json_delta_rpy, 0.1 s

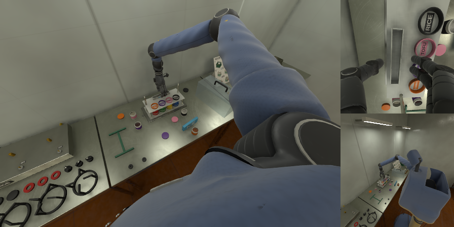R 857 -379 154, -8 0 -100, -100 2 8, 66, tips 0 -45 177, 15 43 178, -15 44 178. Base. Head -30 52. Camera 125 -45 887, 53 -31 -79, -50 -86 0

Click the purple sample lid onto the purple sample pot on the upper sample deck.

{"arm": {"position": {"x": -16.5, "y": 6.3, "z": 8.8}, "grip": 0.46}}
